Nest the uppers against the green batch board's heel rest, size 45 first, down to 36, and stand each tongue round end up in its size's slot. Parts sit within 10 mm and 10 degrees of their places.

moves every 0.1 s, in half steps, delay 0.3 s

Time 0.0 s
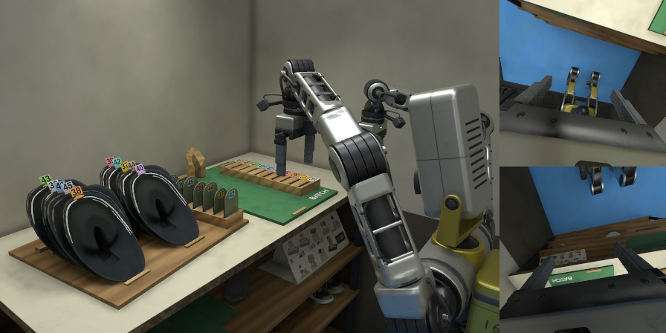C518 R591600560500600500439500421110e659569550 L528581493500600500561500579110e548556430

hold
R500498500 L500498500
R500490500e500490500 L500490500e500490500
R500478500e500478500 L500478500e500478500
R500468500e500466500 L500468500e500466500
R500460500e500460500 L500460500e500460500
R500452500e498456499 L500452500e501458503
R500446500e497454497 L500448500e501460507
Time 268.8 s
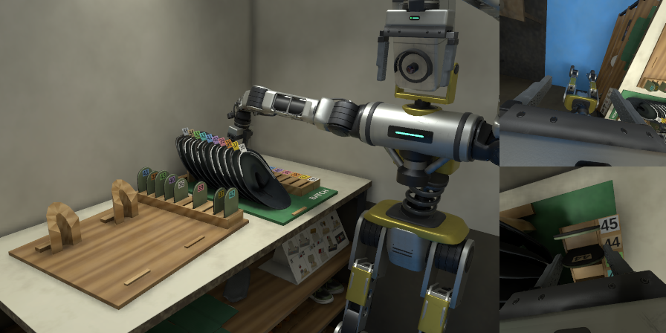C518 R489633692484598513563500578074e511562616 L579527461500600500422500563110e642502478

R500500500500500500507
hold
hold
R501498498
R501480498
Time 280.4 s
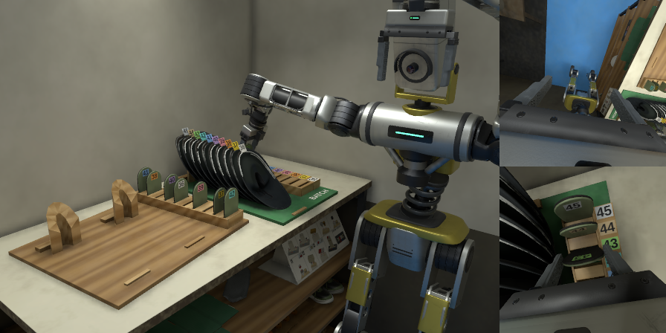C518 R498628684469592525563500578073e507551604 L579527461500600500422500563110e642502478

R497510503497500497500
R496510500498500495500
R496510500498500495500
R497510501497500497500
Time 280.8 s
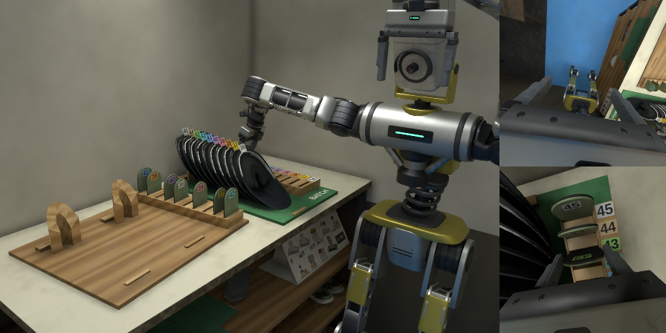C518 R498630685473594521563500578073e507553606 L579527461500600500422500563110e642502478

R498508504496500498500
hold
hold
hold
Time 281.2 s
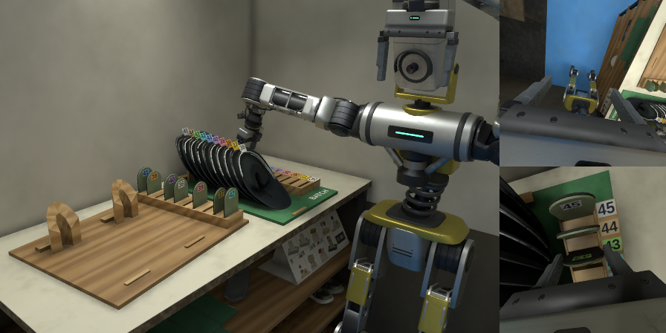C518 R497632686476595519563500578073e508554607 L579527461500600500422500563110e642502478

R500498500501500498510
R500500500500500500507
hold
R502500501500502500500
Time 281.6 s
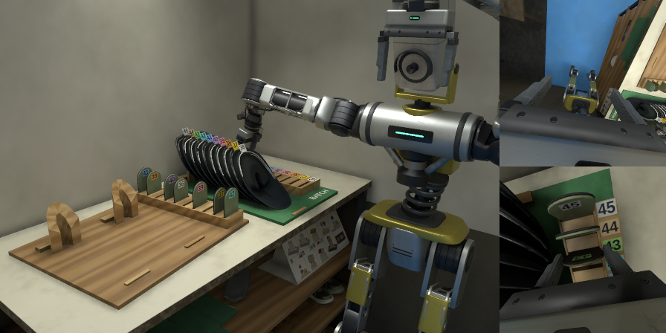C518 R497633686477596518563500578073e508555608 L579527461500600500422500563110e642502478

R500492500
R498470499
R499444497
R500420496
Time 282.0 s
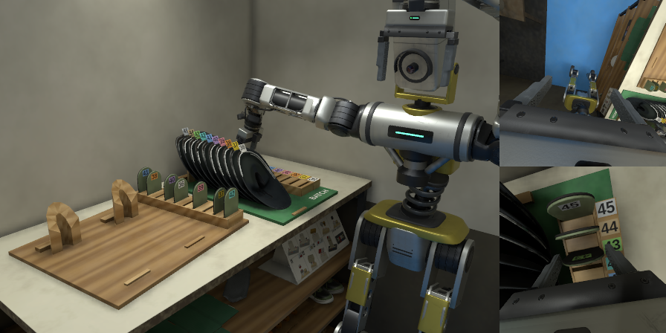C518 R497633686477596519563500577080e508555608 L579527461500600500422500563110e642502478

R500406489
R499398478498498499500
R495402461
R492424433497498497500
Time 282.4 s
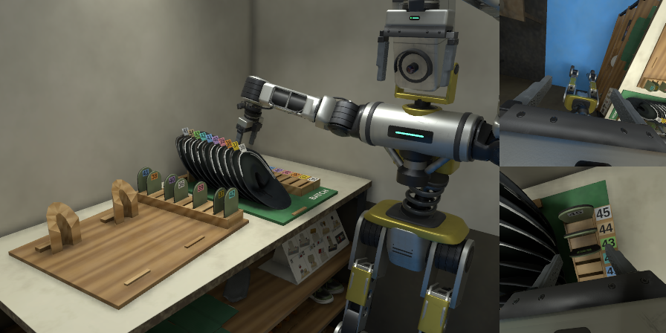C518 R497622686477596519563500577080e507552605 L579527461500600500422500563110e642502478

R493452410498498495508
R491478396498496495500
R490494389495496496500
R490502387495496496500
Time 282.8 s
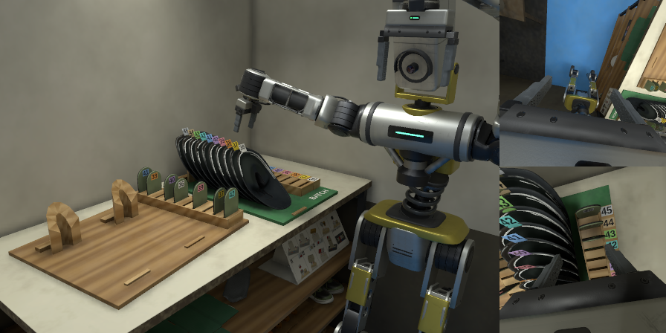C518 R496600674478596517562500578080e505546595 L579527461500600500422500563110e642502478

R492504388496496494500
R493506386496498494500
R490506387496498494500
R490510387496496494500
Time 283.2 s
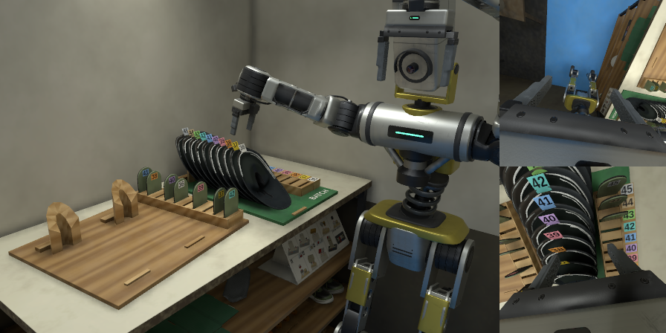C518 R494599651480597515560500580088e505542573 L579527461500600500422500563110e642502478

R490514387495496496500
R491520389495498496500
R491526391495498496500
R492532392496496494500
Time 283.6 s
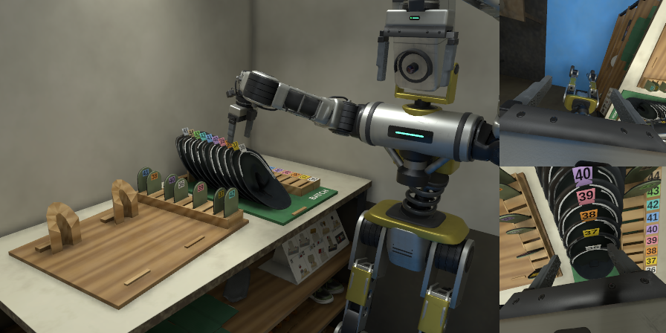C518 R492600626484598513559499581088e509543550 L579527461500600500422500563110e642502478

R492534392496496494500
R492534394495498496500
R491536396495498496500
R491536396495496496500
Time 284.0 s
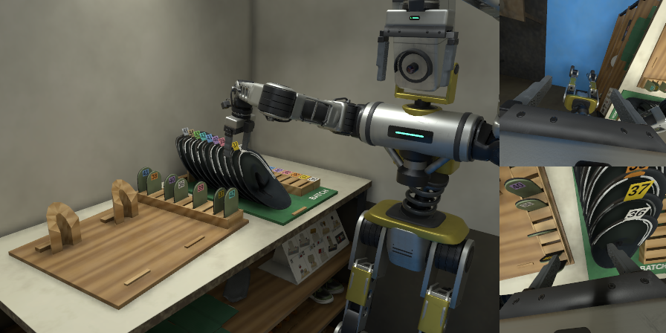C518 R490606603487599510557499582088e519548531 L579527461500600500422500563110e642502478

R493538405495496496500
R494540428
R495538452
R496528474498498499500
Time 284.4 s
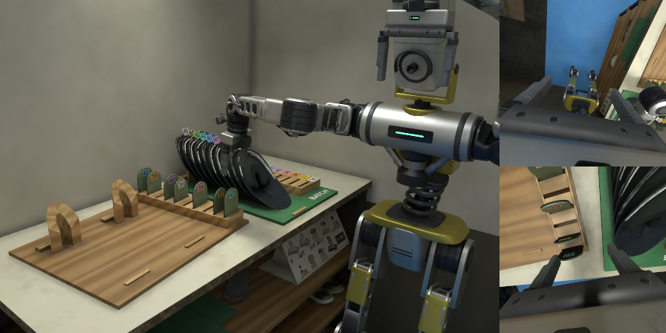C518 R489614580490599507555500583088e532554517 L579527461500600500422500563110e642502478

R499518487
R500510496
hold
hold
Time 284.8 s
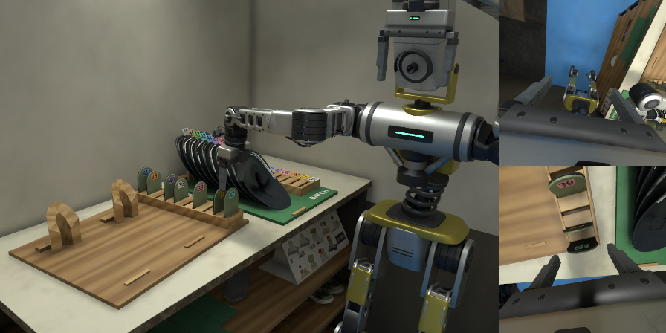C518 R488621571491599506554500584088e538559512 L579527461500600500423500563110e642502478

hold
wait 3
R499522502
R497546501
R495552502
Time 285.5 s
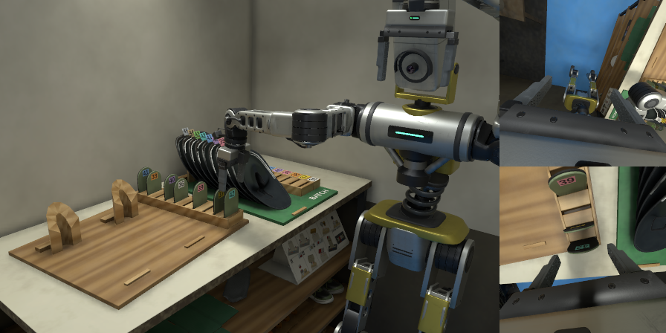C518 R488622570491599506554500584088e538560512 L579527461500600500422500563110e642502478

R497544501e491518505
R499532502
R500518500
R500508500
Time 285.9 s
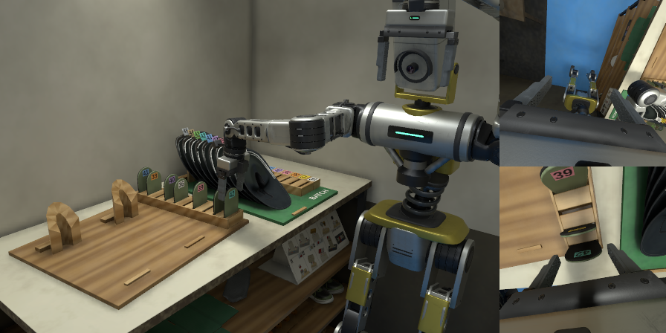C518 R487630571491599506554500584088e537564512 L579527461500600500422500563110e642502478

hold
hold
R500500500500502500460
R500500500500502500460
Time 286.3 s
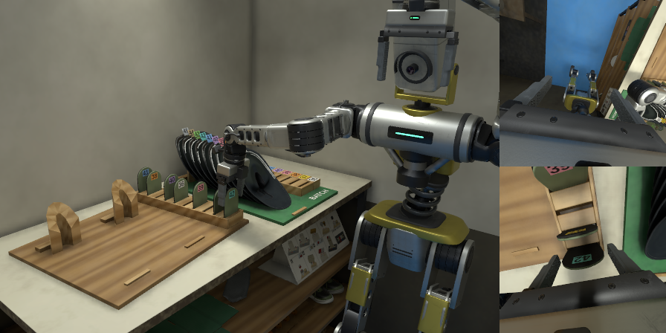C518 R487634571491599506554500584088e536566512 L579527461500600500422500563110e642503478

R500500500500500500460
R500500500500500500490
R500496500500500500490
R500476500500500500490
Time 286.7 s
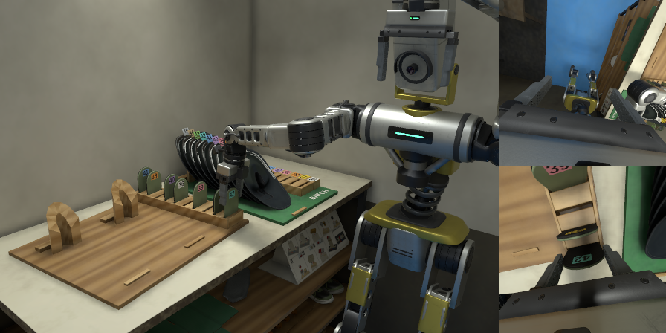C518 R487634571491599506555500584073e536566512 L579527461500600500422500563110e642503478

R499452502
R501428507
R503414514502500501500
R506412535503500503500
R509416559505502504500
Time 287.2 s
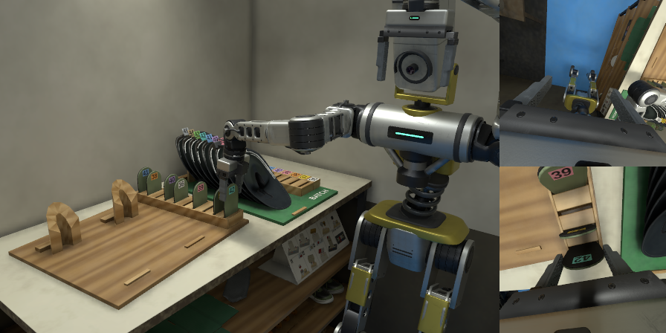C518 R487629571491599506555500584072e537563512 L579527461500600500422500563110e642503478

R513424575504502506500
R516430583506502507500
R517434586508502508500
R516438588508504508500
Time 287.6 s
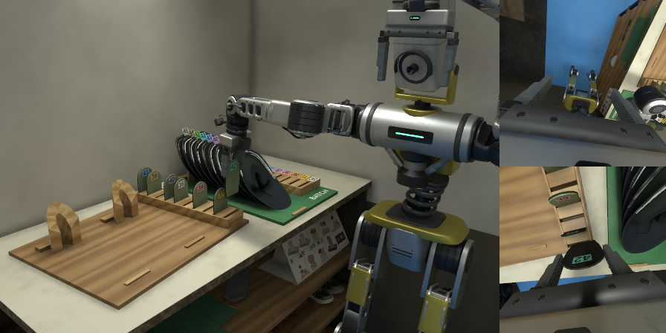C518 R488610578489599508555500583072e535554515 L579527461500600500422500563110e642503478

R516442590508504508500
R517446592507502509500e469450556
R519450596507502509500e471450562
R521454596507504509500e471454566
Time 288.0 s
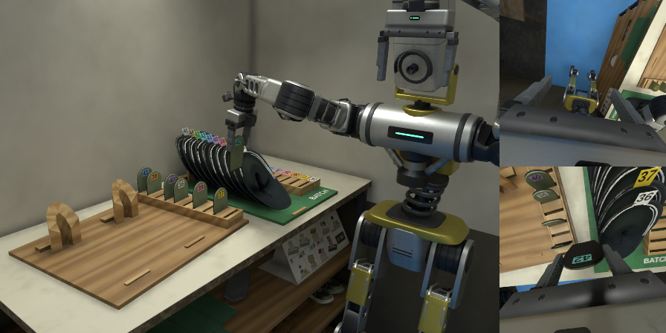C518 R492596597483598512557500582072e528544523 L579527461500600500422500563110e642503478

R522464599509504510500
R525474603509504510500
R527486603509504510500
R529492604509504510500
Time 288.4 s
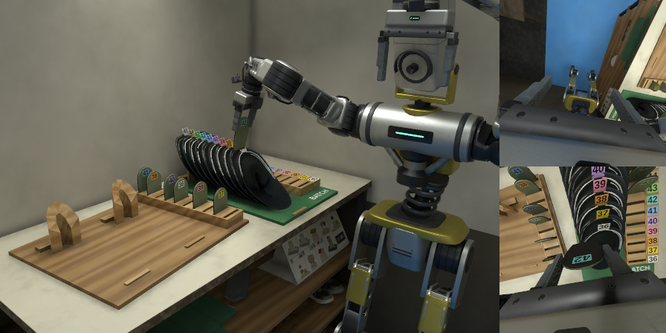C518 R496585617477596517558500581072e521534537 L579527461500600500423500563110e642502478

R528498606509502510500
R529502604510502511500
R528516602510504511500
R527534594509504510500
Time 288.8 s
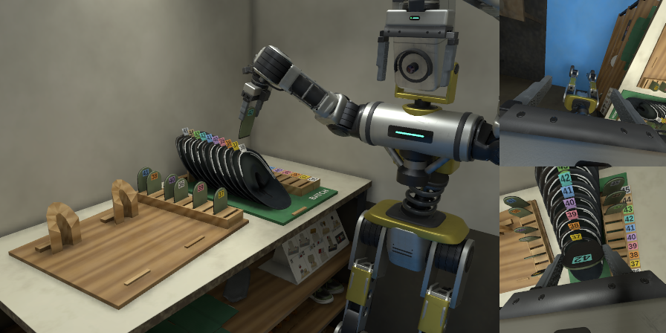C518 R501581636471593522560500580072e517526555 L579527461500600500422500563110e642502478

R521560577506504507500
R516580559506502507500
R511594544505502504500
R509600534503502503500
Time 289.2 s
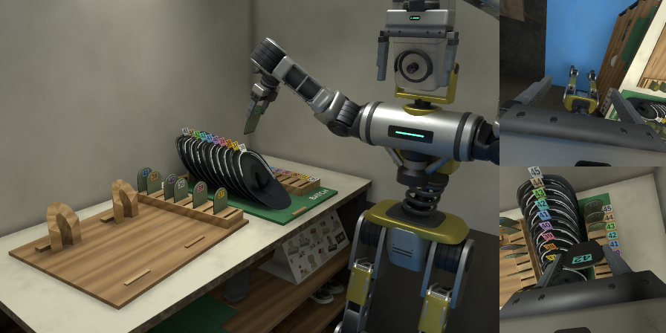C518 R508585661464589529562500579072e515523575 L579527461500600500422500563110e642502478

R505602524503502503500
R503598514
R502580505
R501560503
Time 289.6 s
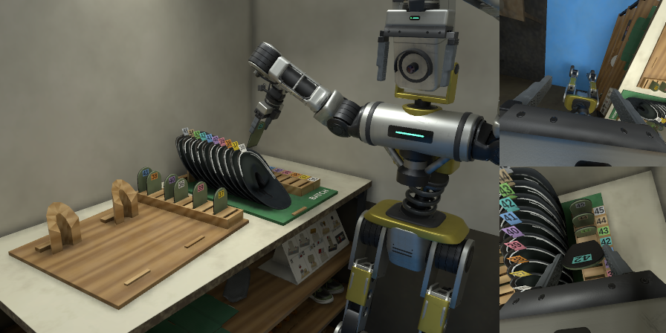C518 R511604672461587532563500578072e513527591 L579527461500600500422500563110e642502478

R500540500
R500526500
hold
hold
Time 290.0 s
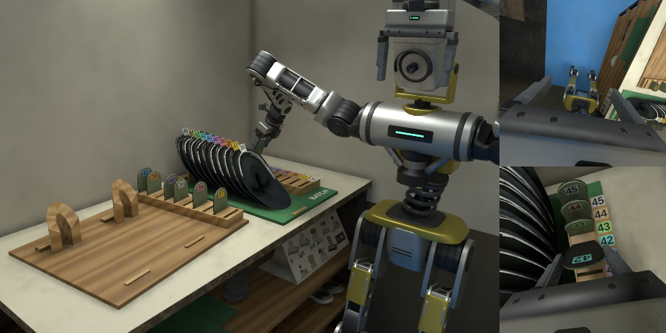C518 R511621674460586533563500577072e512534600 L579527461500600500422500563110e642502478

R501500498
hold
R500500500
hold
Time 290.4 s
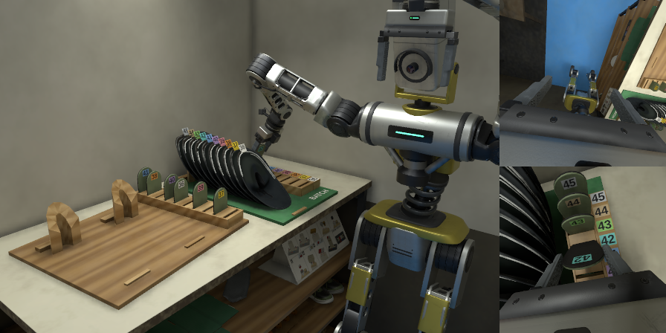C518 R511625674461586533563500577072e512536601 L579527461500600500422500563110e642502478

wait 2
R500502500
R501508498501500503500
R503510499
R503510497
R504508495
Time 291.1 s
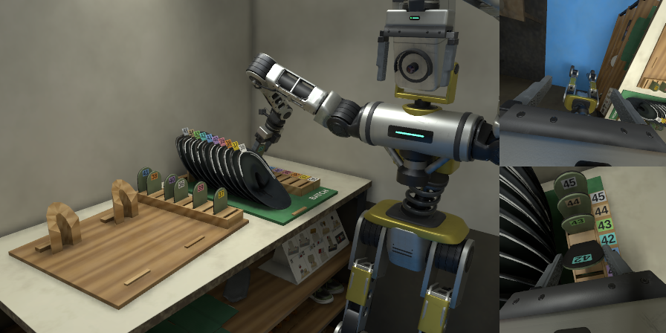C518 R511625674460586533563500577072e512536601 L579527461500600500422500563110e642502478

R502506496497500497500
R497502501494500493500
R495500502493500491500
R494500504491500490500
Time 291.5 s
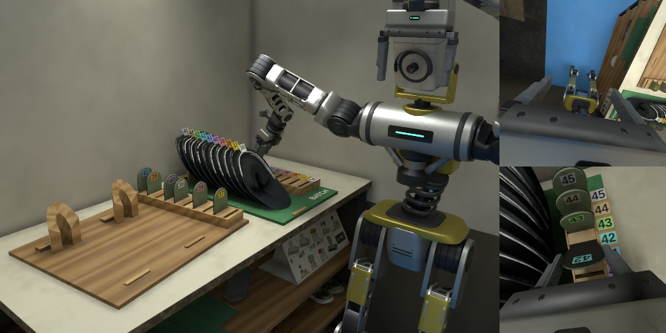C518 R512627674459585533563500577072e512536602 L579527461500600500422500563110e642502478

R495502507491498490500
R495502507491498490500
R496502505493500491500e501502503
R496502505493500491500
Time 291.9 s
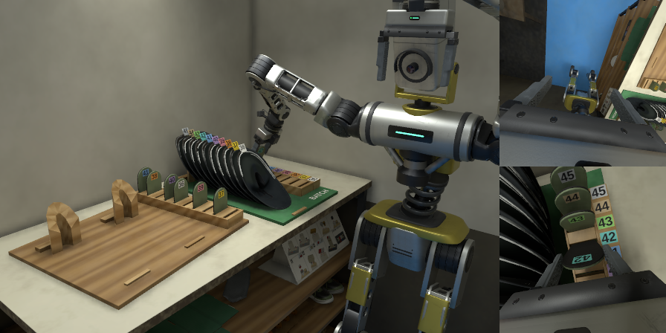C518 R511627674465589529564500577072e512537602 L579527461500600500422500563110e642502478

R495502507491500490500
R495504507491500490500
R492504503494500489500
R494504504493500491500
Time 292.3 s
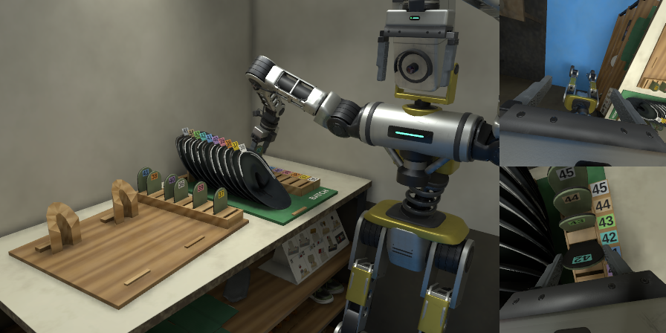C518 R510627675470592524563500578072e512538603 L579527461500600500422500563110e642502478

R493504506491500490500
R494506504493500491500
R494508504494500493500
R494508504494500493500
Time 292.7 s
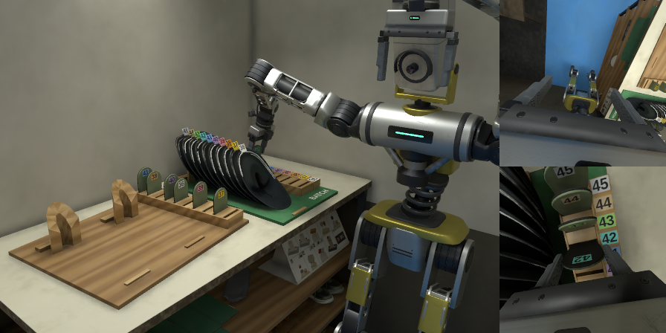C518 R508628676478596518563500577072e511540604 L579527461500600500422500563110e642502478

R496508505494500493500
R496508505494500493500
R497508503495500496500
R497510501497500497500
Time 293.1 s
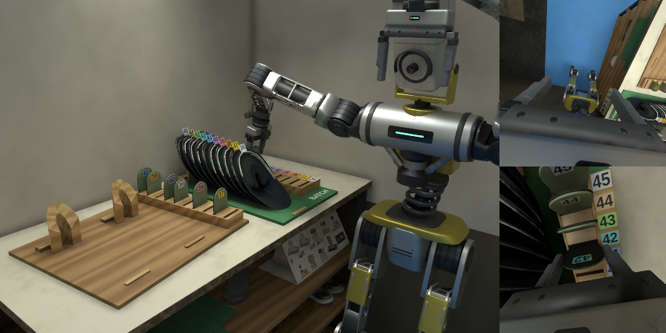C518 R507629677484598513563500577072e510544606 L579527461500600500422500563110e642502478

R498510504497500497500
R497510503496500494500
R497510501
R497510503497500497500
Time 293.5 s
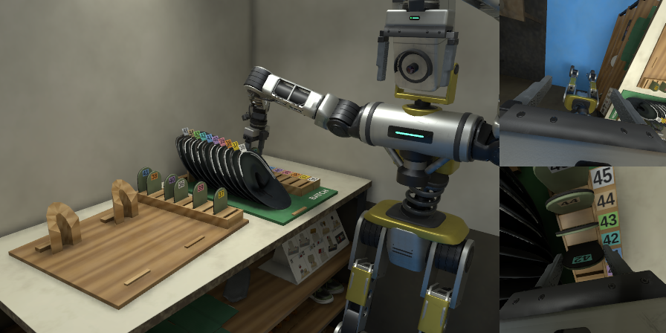C518 R506631678488599510564500577072e510546607 L579527461500600500422500563110e642502478

R497506503497500497500
hold
hold
R500500500
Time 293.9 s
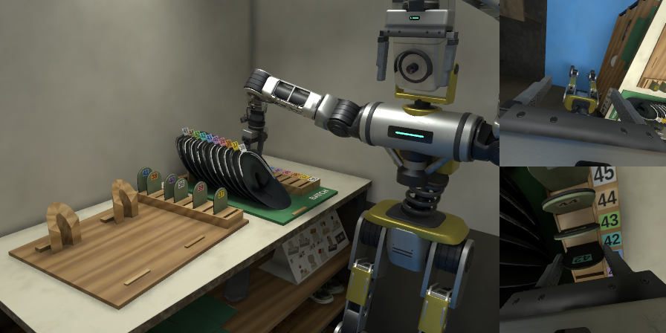C518 R506633679491599508564500577072e510549609 L579527461500600500422500563110e642502478

R500500500500500500510
R500500500500500500509
hold
R500500500
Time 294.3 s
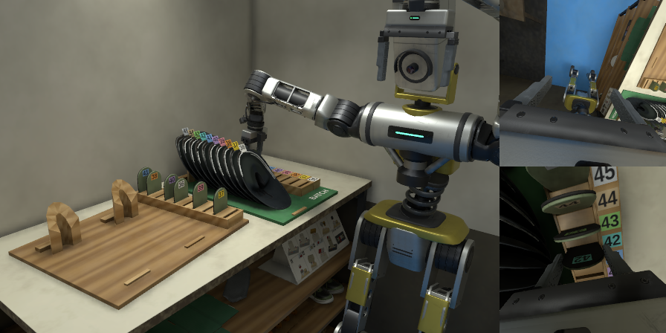C518 R505634679492599507563500577072e510549609 L579527461500600500422500563110e642502478

hold
R500484500
R500458500
R500430500
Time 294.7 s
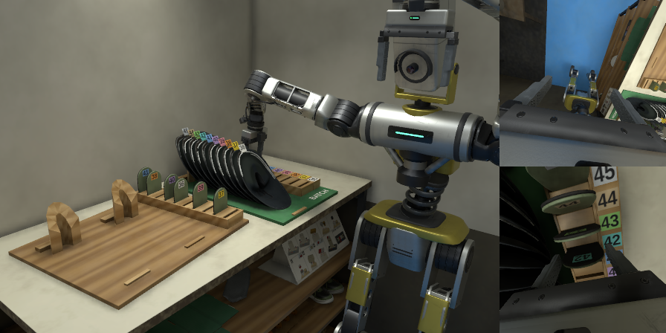C518 R505634679492599507563500577081e510549609 L579527461500600500422500563110e642502478

R500412500500500500506
R500400500
R500398500
R500410500
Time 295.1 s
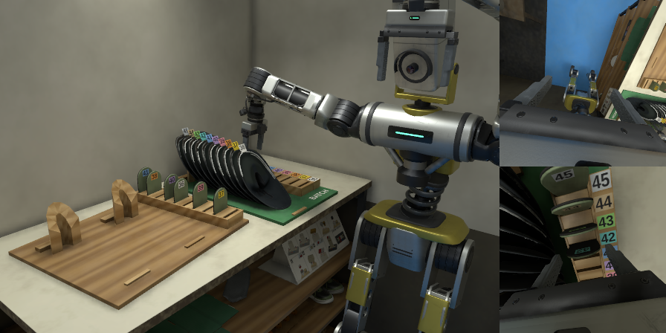C518 R505623679492599507563500577084e510546607 L579527461500600500422500563110e642502478

R500428500
R500456500
hold
hold
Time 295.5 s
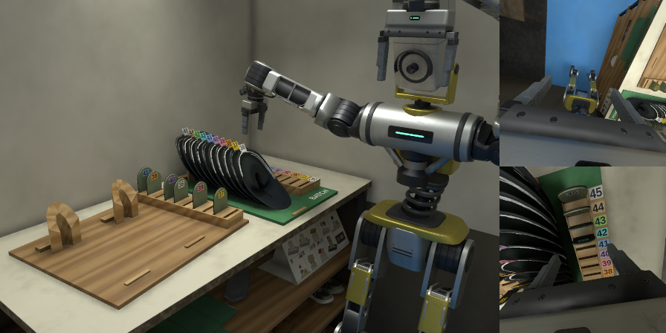C518 R505602679492599507563500577087e510541603 L579527461500600500422500563110e642502478

R500502500
hold
B505500500
B514500500
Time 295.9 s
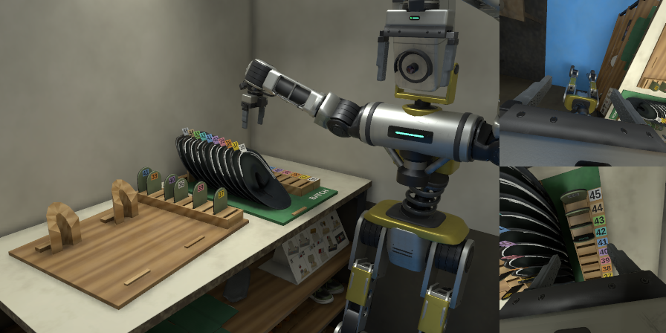C518 R505599679492599507563500577087e511540603 L579527461500600500422500563110e642502478

R499500497 B526500500
B538500500
B548500500
B556500501
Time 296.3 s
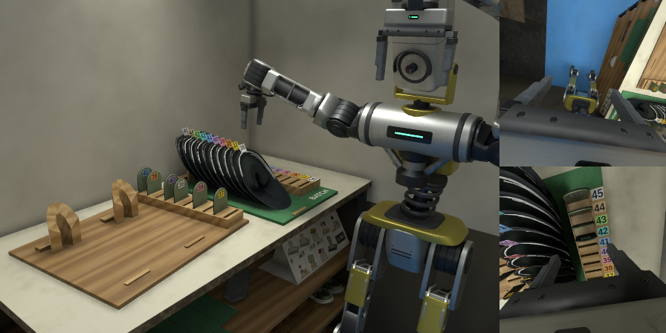C518 R504599677492599507563500577087e509540601 L578526460499600500423500563110e641502477

B562500501
B565500500
B565500500
B563500500
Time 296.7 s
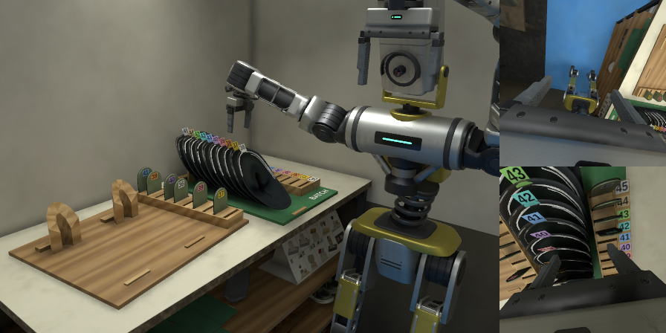C518 R489599659492599507563500577087e497540586 L563527442500600500422500563110e628502461

B558500500
B551500500
B542500501
B532500501
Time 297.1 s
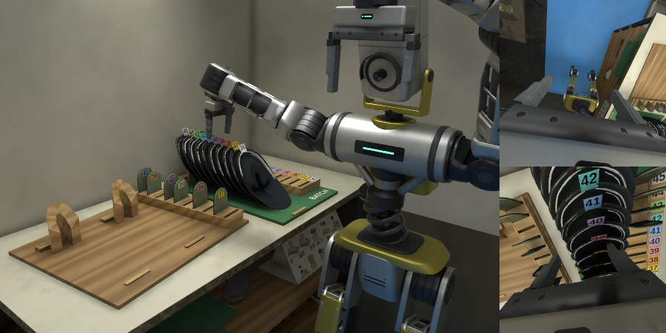C518 R472599637492599507563500577087e479540564 L545527420500600500422500563110e611502440

B520500500
B508500500
hold
hold
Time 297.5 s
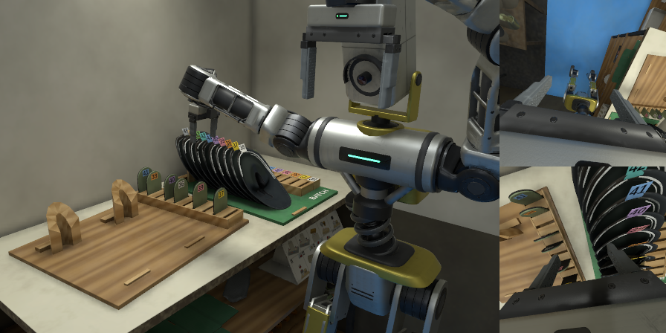C518 R460599624492599507563499577087e467540549 L534527406500600500422500563110e599502425

hold
hold
hold
hold
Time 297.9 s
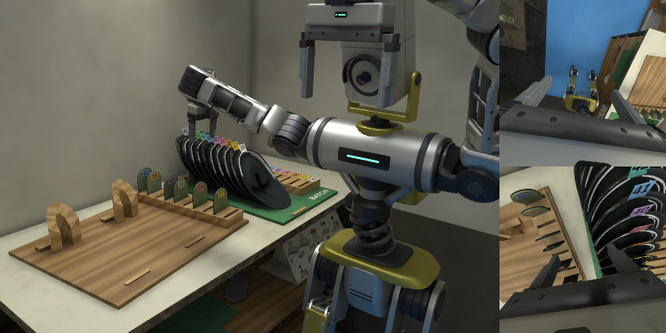C518 R460599624492599507563500577087e466540548 L534527406500600500422500563110e598502424

R478506499501498503500
R453512497503498503500
R431520498504496506500
R418528499506494507500
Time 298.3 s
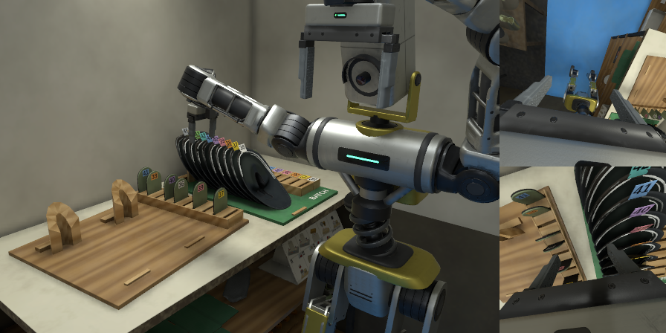C518 R460599623492599507563500578087e466540548 L534527406500600500422500563110e598502424

R408534497507494509500
R402534494507494509500
R399536496507494509500
R401536496507494509500
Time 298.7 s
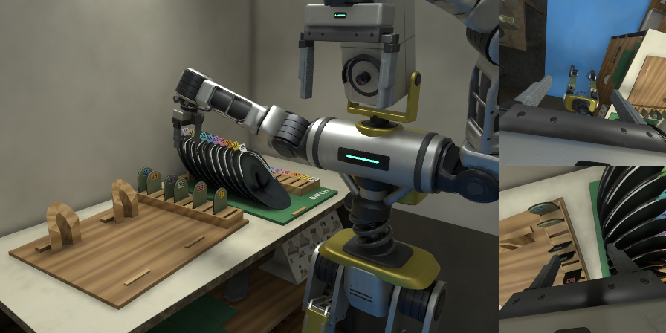C518 R444604623487599510560500580087e465542547 L534527406500600500422500563110e597502423

R405538498505494509500
R414540497505494509500
R435540498505496509500
R457534499
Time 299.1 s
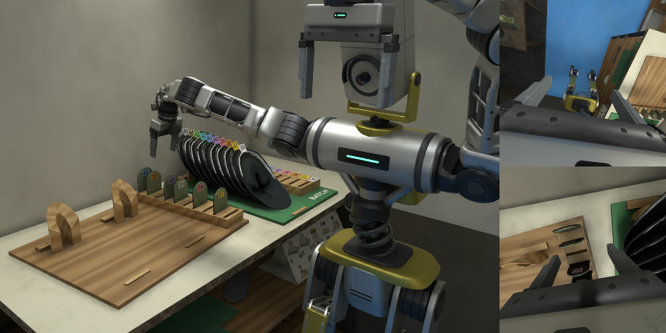C518 R423612622480597514557500582087e463547548 L534527406500600500422500563110e597502423

R476526500
R487518501
R496510500
hold
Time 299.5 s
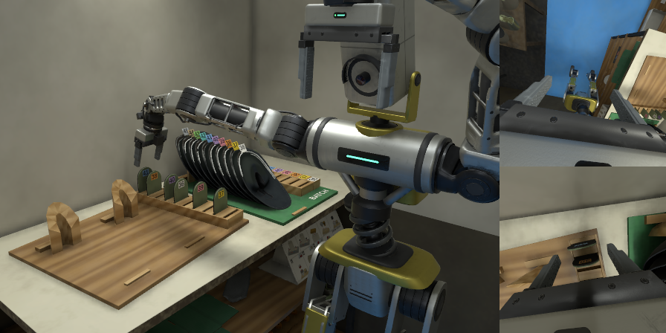C518 R410620621476596516555500584087e463555553 L534527406500600500422500563110e597502423

hold
R500500500
hold
hold
hold
